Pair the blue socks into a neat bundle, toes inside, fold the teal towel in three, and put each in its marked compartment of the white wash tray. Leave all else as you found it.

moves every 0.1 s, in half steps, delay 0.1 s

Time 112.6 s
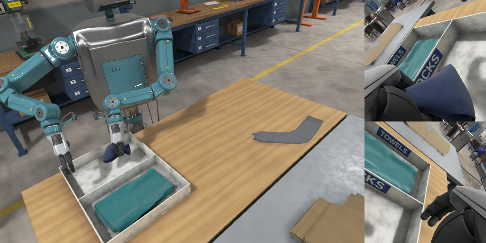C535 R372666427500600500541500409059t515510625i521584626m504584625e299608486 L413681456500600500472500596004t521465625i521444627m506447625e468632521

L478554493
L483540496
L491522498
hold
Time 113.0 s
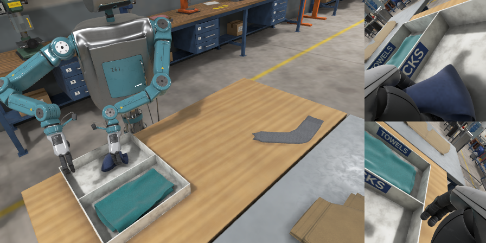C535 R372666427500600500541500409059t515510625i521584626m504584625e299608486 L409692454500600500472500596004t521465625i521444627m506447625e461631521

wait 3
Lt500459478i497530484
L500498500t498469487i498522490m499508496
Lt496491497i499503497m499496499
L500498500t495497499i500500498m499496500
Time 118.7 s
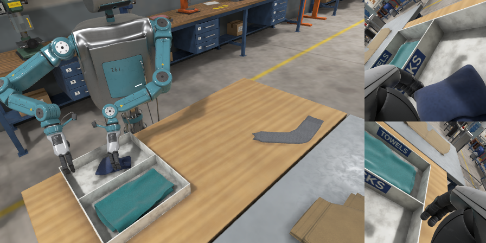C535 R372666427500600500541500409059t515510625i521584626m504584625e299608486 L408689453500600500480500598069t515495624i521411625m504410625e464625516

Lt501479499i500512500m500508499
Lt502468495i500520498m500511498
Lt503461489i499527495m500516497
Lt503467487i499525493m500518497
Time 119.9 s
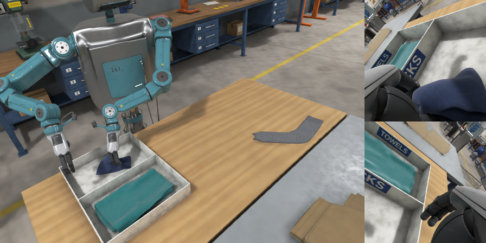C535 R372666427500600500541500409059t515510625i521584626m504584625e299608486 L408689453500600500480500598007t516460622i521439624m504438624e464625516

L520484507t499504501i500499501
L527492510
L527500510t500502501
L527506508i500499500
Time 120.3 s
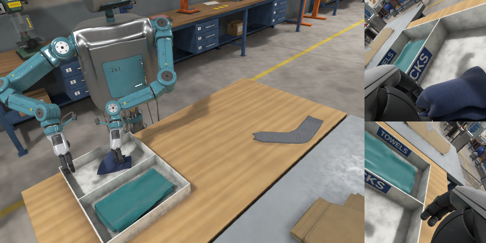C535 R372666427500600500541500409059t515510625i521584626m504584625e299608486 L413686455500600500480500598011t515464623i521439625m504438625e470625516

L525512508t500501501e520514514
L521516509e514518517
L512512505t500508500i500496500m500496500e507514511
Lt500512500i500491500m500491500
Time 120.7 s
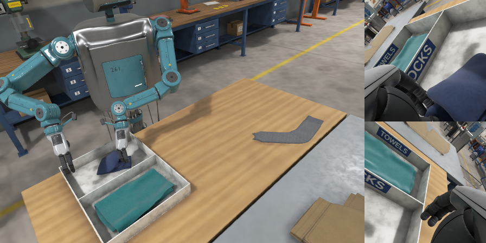C535 R372666427500600500541500409059t515510625i521584626m504584625e299608486 L417688456500600500480500598013t515466624i521438625m504437625e474627519

hold
L500500500
hold
hold
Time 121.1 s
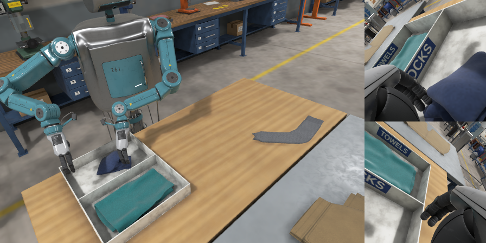C535 R372666427500600500541500409059t515510625i521584626m504584625e299608486 L418688456500600500480500598033t515477624i521429625m504429625e475628519

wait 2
L507470502500508500500t500503500i500497500m500497500
L511442503500518500500t500504500
L509450502500528500500i500496500m500497500
L500474500500532500500t500503500m500498500
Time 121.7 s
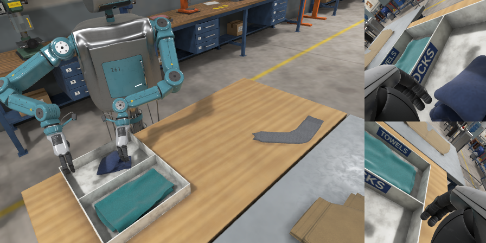C535 R372666427500600500541500409059t515510625i521584626m504584625e299608486 L419683457500600500486500599038t515479624i521427625m504426625e479626518

L495488497500534500500m500498500
L495492497500536500500t500503500i500498500m500497500e523478492
L495492497500536500500
L495492497500536500500t500502500i500498500m500498500
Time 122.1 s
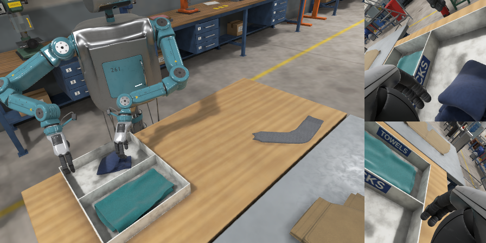C535 R372666427500600500541500409059t515510625i521584626m504584625e299608486 L418679456500600500511500599044t515482624i521424625m504424625e485622517

L495492497500536500500
L495492497500536500500t500502500i500498500m500498500
L495490495500536500500
L495492497500536502500
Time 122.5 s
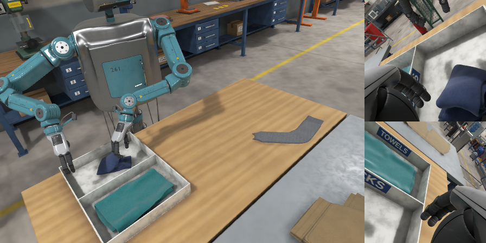C535 R372666427500600500541500409059t515510625i521584626m504584625e299608486 L417677456500600499537500593048t515484624i521422625m504422625e489618516

L495496497500536502500
L494502499502534500500
L494502499502534500500
L493502498500536500500
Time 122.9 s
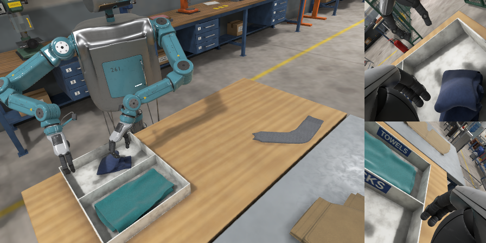C535 R372666427500600500541500409059t515510625i521584626m504584625e299608486 L416676455500600500560500580050t515485624i521421625m504420625e490614515

L493502498500536500500e495478487
L494502499500536500500
L493502498500536500500
L491502498500536500500
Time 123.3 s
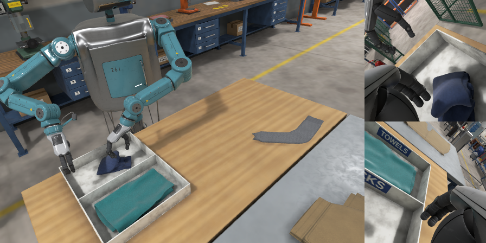C535 R372666427500600500541500409059t515510625i521584626m504584625e299608486 L415676455501600500579500562050t515485624i521421625m504420625e489610512

L493502498500536500500
L494502499500534500500
L496502501500522502500
hold
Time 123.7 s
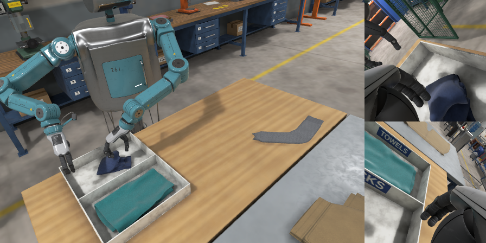C535 R372666427500600500541500409059t515510625i521584626m504584625e299608486 L413677455500600500592500540050t515485624i521421625m504420625e485611511

L500500500
hold
hold
L487510507494500510500
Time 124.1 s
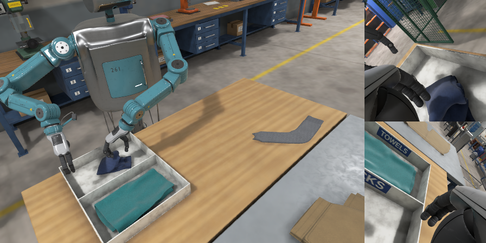C535 R372666427500600500541500409059t515510625i521584626m504584625e299608486 L413677455500600500593500536050t515485624i521421625m504420625e484612511

L477522516491500521500
L477534516491498523500
L484540510492498516500
L491538506496500509500
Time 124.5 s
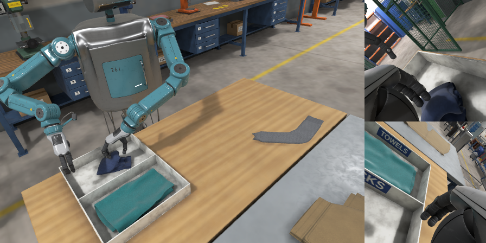C535 R372666427500600500541500409059t515510625i521584626m504584625e299608486 L408682457487599495592514536050t515485624i521421625m504420625e486618515

L499534502
L500520500
hold
hold
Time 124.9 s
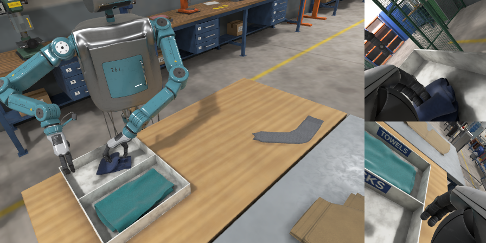C535 R372666427500600500541500409059t515510625i521584626m504584625e299608486 L408688458485599494592517536050t515485624i521421625m504420625e484623517

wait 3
L498500500t500497500i500503500m500503500
L498500499t501488499i500507500
L495500497t502474495i500516498m501508499
L493500498t504462488i499524494m501513497
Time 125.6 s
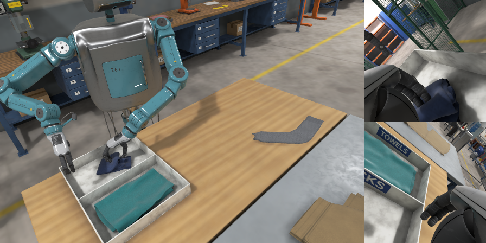C535 R372666427500600500541500409059t515510625i521584626m504584625e299608486 L407688457485599494592517536039t515478624i521426625m504423625e483623517

L493500498t504466486i499524493m500515496
L493500498t503477490i499518494m500513497
L493500498t502484493i500516495
L493500498t502482492i500518494m500508499
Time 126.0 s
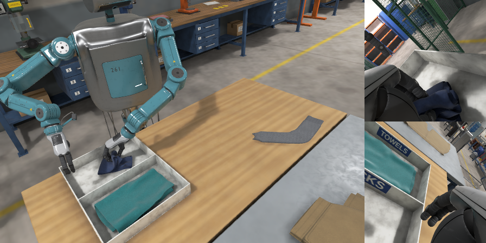C535 R372666427500600500541500409059t515510625i521584626m504584625e299608486 L406688457485599494592517536005t517457619i520438623m504436623e482623517

L493500498t502482492m500508498e495494495
L493500498t502479490i499520492m500510497
L493500498i499521492
L493500498t502477488i500522491m501510496
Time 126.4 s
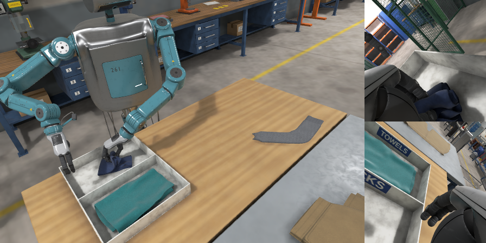C535 R372666427500600500541500409059t515510625i521584626m504584625e299608486 L404688456485599494592516536004t517457620i520438624m504439624e480622516

L495500497t503474487i500524490m501511496
L495500497t503473486
Lm500512495
Li492520491m500513495
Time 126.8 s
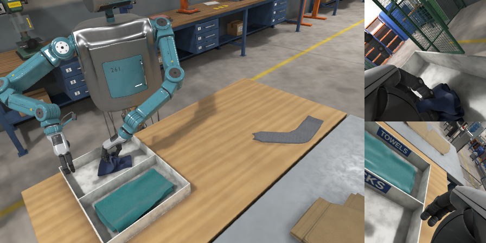C535 R372666427500600500541500409059t515510625i521584626m504584625e299608486 L403687456485599494592517536003t518458621i528442624m504438625e479622516

Lt502471485
Lt503470483m501514494
Lt503468483i490519491m501514494
hold
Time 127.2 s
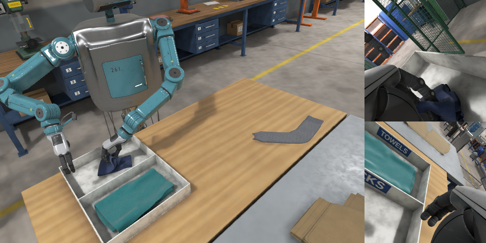C535 R372666427500600500541500409059t515510625i521584626m504584625e299608486 L403687456485599494592517536001t516459622i529445623m504439625e479622516

hold
Lt506468482i494522489m501515493
Li495523489m501516493
hold
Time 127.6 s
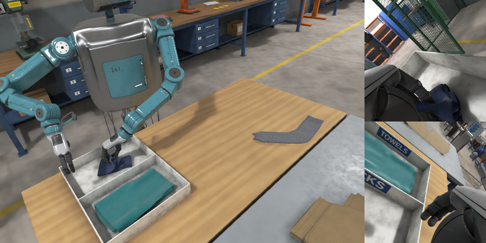C535 R372666427500600500541500409059t515510625i521584626m504584625e299608486 L403687456485599494592517536001t514457622i523443624m504439625e479622516

Lt507468482i497524488
hold
Li498524488
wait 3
L493480498
L488456495500502500500
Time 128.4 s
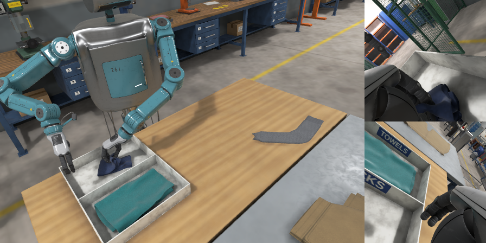C535 R372666427500600500541500409059t515510625i521584626m504584625e299608486 L403687456485599494592516536001t513458622i522444625m504440626e479622516

L486444493500506498500
L488444493501508494500
L488446495504512491500
L491454496504512491500
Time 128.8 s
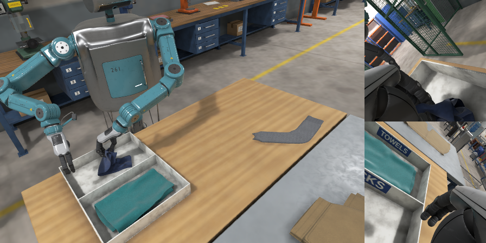C535 R372666427500600500541500409059t515510625i521584626m504584625e299608486 L401676454487599495594514532001t513458622i522444625m504440626e479617512

L495472497503508495500t507467481
hold
L500498500
hold
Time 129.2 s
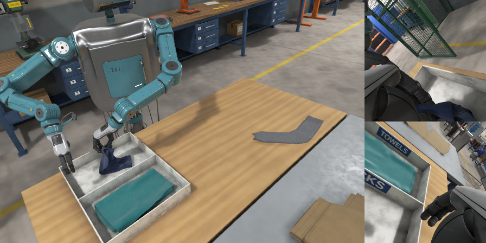C535 R372666427500600500541500409059t515510625i521584626m504584625e299608486 L400671454490599497595510528001t513458622i522444625m504440626e477612510

hold
L500524500
L502546500e485516506
L502554501500500498500
L502546501t507467482
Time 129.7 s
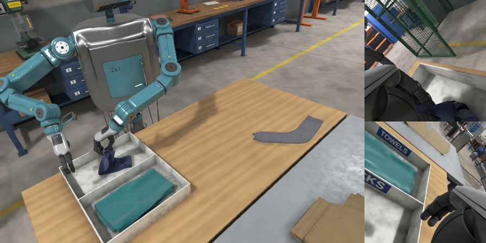C535 R372666427500600500541500409059t515510625i521584626m504584625e299608486 L400676454490599497595510528001t513458622i522444625m504440626e476614510

L502528501t506476488i498517492m501512494
L504510501t503493498i498506498m500505498
L509500502t502511502i499492501m500495500
L511500503t502508502i498496501m500500499
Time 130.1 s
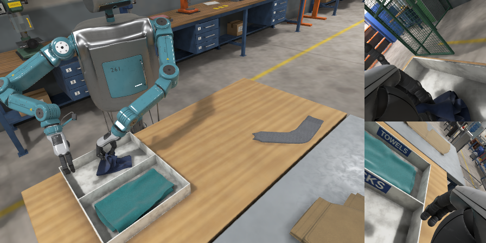C535 R372666427500600500541500409059t515510625i521584626m504584625e299608486 L401682454491600497596510528003t513459623i523444625m504440626e474617512

L511502503t502513501i499491500m501495499
L511502503t501513501i500490500m500492500
L507500502t500509500
hold
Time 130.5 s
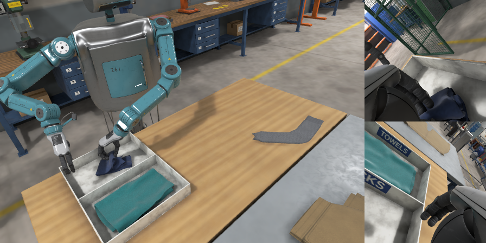C535 R372666427500600500541500409059t515510625i521584626m504584625e299608486 L403682455491600497596510528024t515473625i521434625m504435625e476617512

Li500499500
hold
hold
L501496498501486498500t500502500i500498500m500498500
L503492497505472495500m500497500
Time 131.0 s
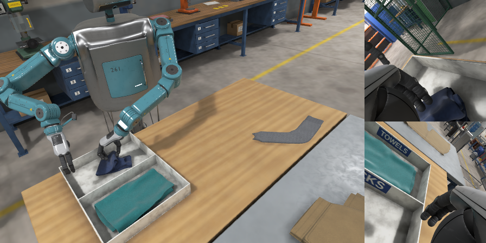C535 R372666427500600500541500409059t515510625i521584626m504584625e299608486 L403682455491600497595509529032t515477624i521429625m504430625e477617512

L506488499504466493500t500505500i500495500m500494500e518492498
L504488499504464493500t500502500i500498500m500498500e513502503
L503488497504464493500t500506500i500494500m500494500e505508505
L503488497504464493500t500502500i500498500m500498500e499512506
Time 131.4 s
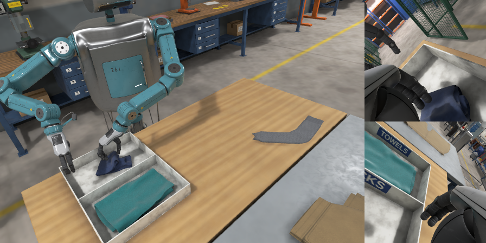C535 R372666427500600500541500409059t515510625i521584626m504584625e299608486 L404680455497600499585503552040t515481624i521425625m504425625e480616512

L504492499503462495500t500507500i500493500m500493500
L504496499501462498500t500502500i500499500m500499500
L504498499500462500500t500507500i500494500m500494500
L504498499500464500500t500502500i500499500m500499500
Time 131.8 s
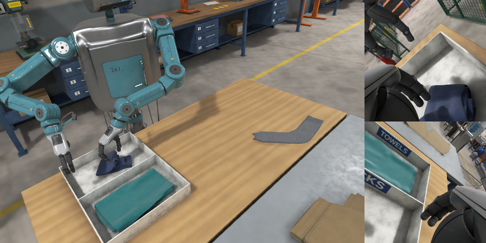C535 R372666427500600500541500409059t515510625i521584626m504584625e299608486 L405678454500600500568500573050t515486624i521420625m504420625e480618513

L504498499500464500500t500507500i500493500m500493500
L504498499500464500500t500502500i500498500m500498500
L502498500500462500500t500507500i500493500m500494500
L504496499498462500500t500502500i500498500m500498500
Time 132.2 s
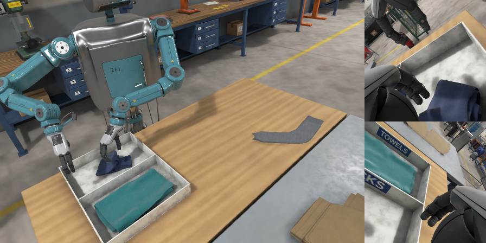C535 R372666427500600500541500409059t515510625i521584626m504584625e299608486 L406678454500600500550500587061t515491624i521415626m504415626e479621515

L504498499498464500500t500507500i500493500m500493500
L504498499500464500500t500503500i500498500m500497500
L504498501502464500500t500508500i500493500m500493500e479504499
L504498501500464498500t500503500i500497500m500497500
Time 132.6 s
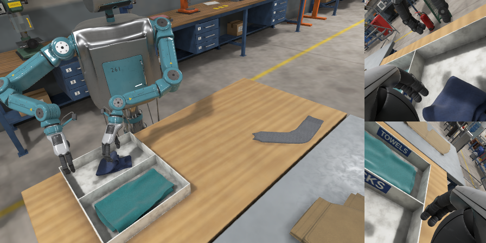C535 R372666427500600500541500409059t515510625i521584626m504584625e299608486 L407677454499600500521500598072t515497625i521410626m504409626e476625517

L504498499500464498500t500507500i500493500m500493500
L502498500500462500500t500503500i500497500m500496500
L504498499500462500500t500508500i500493500m500492500
L504498501500466500500t501509498i500491498m500491499
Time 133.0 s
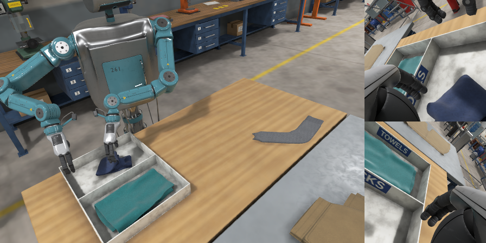C535 R372666427500600500541500409059t515510625i521584626m504584625e299608486 L408677454499600500493500600086t515504625i521403626m504403626e471626517

L502500501500480500500
L500500500m500496500
Lt500501500
L500500500500500498500i500496499
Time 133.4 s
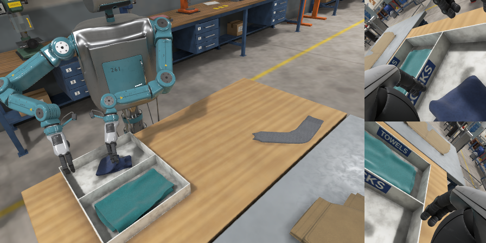C535 R372666427500600500541500409059t515510625i521584626m504584625e299608486 L408677454499600500481500598096t516512623i521398625m504394625e467627517

hold
hold
L492524502
L484548504
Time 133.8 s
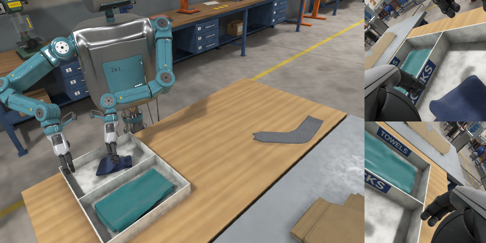C535 R372666427500600500541500409059t515510625i521584626m504584625e299608486 L408677454500600499481501598096t515512623i521394624m504394625e467627517

L481554505
L486542503e479506505
L493524504e490500500
Le498500499
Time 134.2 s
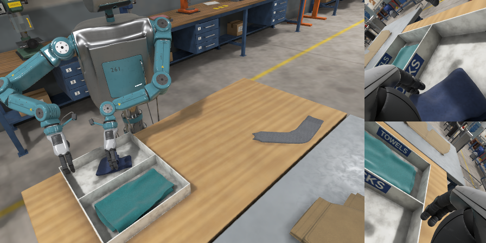C535 R372666427500600500541500409059t515510625i521584626m504584625e299608486 L405687455500600500481500598096t515512623i521394624m504394625e462629519

hold
Lt500497501i500506501m501503500
Lt500492501i500511501m501508500
Lt500489501i500514501m500511500
Lt500489500i500512500m500512500
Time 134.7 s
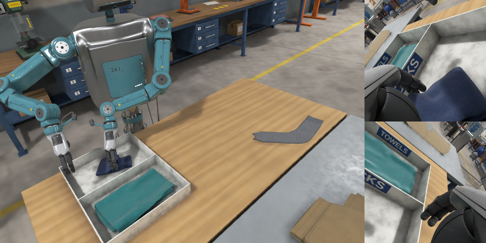C535 R372666427500600500541500409059t515510625i521584626m504584625e299608486 L405687455500600500481500598095t515509624i521401625m504397625e462629519

Lt500488500i500512500m500512500
L500500500502498500500t500487500i500510500m500512500
Lt500494500i500505500m500511500
L500500500500500500500t500495500i500503500m500505500
